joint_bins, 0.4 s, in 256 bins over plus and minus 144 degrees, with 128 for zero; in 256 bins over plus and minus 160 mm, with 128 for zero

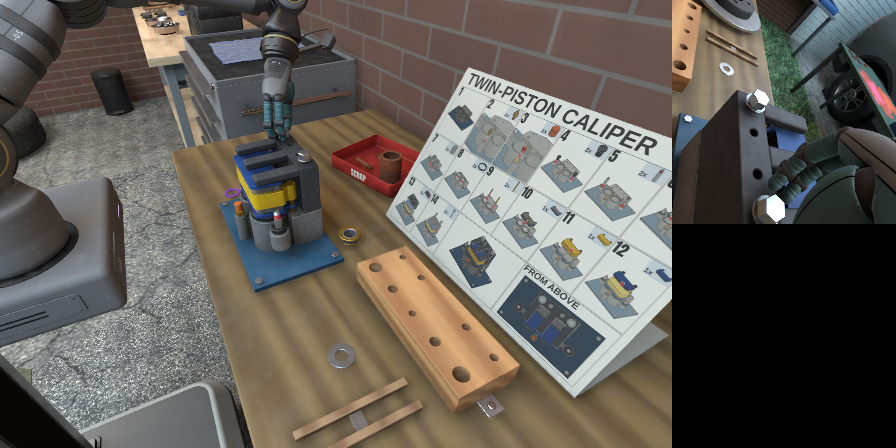R joints -44 51 -50 67 9 100 129, 487 52 178, 1 0 -100, -65 -76 0, 29, tips 13 18 104, 20 60 105, 5 60 105. Torso joints 592. Base. Camera 305 -563 457, 32 72 -62, 90 -43 -3

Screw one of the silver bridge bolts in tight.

116 110 127 152 109 98 106 93 128 128 128 128 128 128 128 128 128 128 128 128 128
